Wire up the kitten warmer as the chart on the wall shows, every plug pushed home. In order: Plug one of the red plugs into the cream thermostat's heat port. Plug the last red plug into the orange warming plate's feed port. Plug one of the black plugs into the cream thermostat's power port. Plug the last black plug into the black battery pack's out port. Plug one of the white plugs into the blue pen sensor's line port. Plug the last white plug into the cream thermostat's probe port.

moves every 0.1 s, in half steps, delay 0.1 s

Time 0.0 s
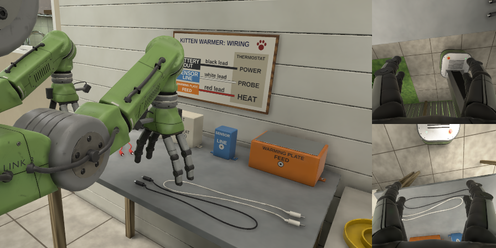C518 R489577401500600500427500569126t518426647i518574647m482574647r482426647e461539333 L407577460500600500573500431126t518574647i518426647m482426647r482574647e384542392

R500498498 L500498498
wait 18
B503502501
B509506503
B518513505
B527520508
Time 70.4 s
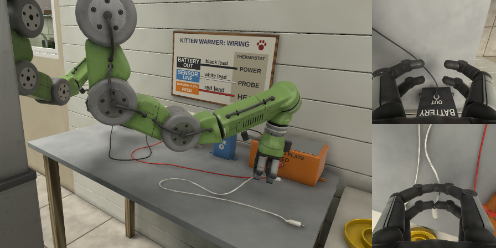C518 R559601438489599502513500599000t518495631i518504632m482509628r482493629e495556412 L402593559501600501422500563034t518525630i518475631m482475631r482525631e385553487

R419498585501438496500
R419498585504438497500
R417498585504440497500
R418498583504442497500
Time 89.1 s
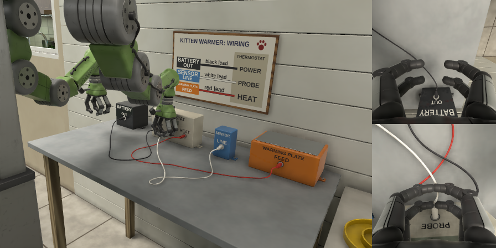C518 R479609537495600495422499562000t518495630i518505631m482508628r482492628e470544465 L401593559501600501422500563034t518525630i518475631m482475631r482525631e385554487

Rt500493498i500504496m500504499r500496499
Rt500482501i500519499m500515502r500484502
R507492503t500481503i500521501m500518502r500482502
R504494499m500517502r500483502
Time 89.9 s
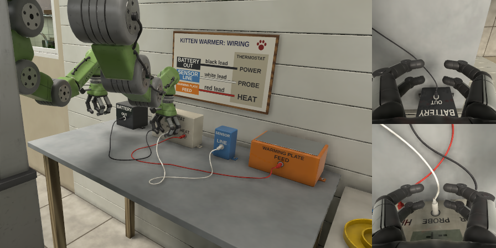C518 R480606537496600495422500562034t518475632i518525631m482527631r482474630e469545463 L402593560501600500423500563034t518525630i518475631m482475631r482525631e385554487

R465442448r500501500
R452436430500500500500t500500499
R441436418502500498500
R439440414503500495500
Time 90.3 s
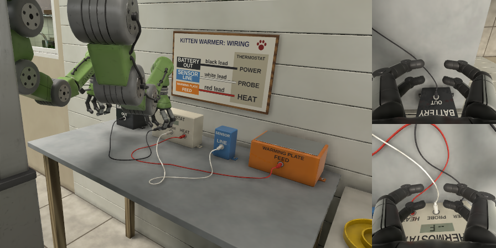C518 R473595527496600497422499562034t518475631i518525631m482525630r482475630e465550454 L401593559501600500422500563034t518525630i518475631m482475631r482525631e385554487

R442446420503500495500
R450454430501500496500
R466468450
R479480467498498498500
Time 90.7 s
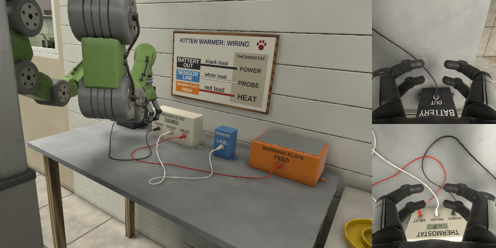C518 R461583511500600501422499563034t518475630i518525631m482525630r482475630e459549438 L401593559501600500422500563034t518525630i518475631m482475631r482525631e385554487

R489492484e497474482 Le500502502
R497498493498500500500
hold
hold
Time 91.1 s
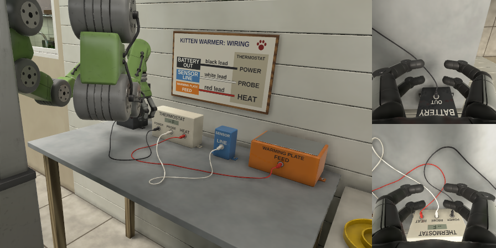C518 R458581507501600501422500562034t518475630i518525631m482525630r482475630e458545434 L402593559501600500423500563034t518525630i518475631m482475631r482525631e385554487

hold
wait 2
R498498498
hold
R499500496
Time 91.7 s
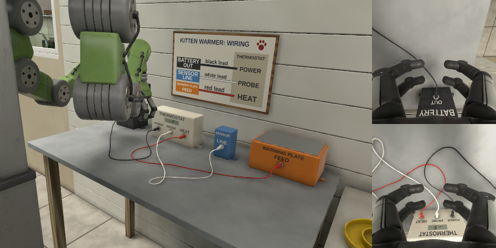C518 R458581507501600500422500562034t518475630i518525631m482525630r482475630e458545434 L401593559501600501422500563034t518525630i518475631m482475631r482525631e385554487

R501500496
hold
hold
hold
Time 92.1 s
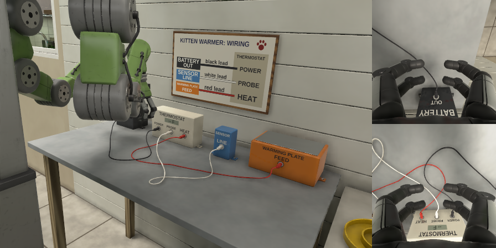C518 R458581507501600500422500562034t518475630i518525631m482525630r482475630e458545434 L401593559501600500422500563034t518525630i518475631m482475631r482525631e385554487

hold
hold
hold
hold
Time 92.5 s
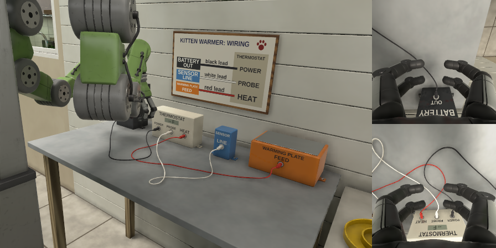C518 R458581507501600500422500562034t518475630i518525631m482525630r482475630e458545434 L401593559501600500422500563034t518525630i518475631m482475631r482525631e385554487

done
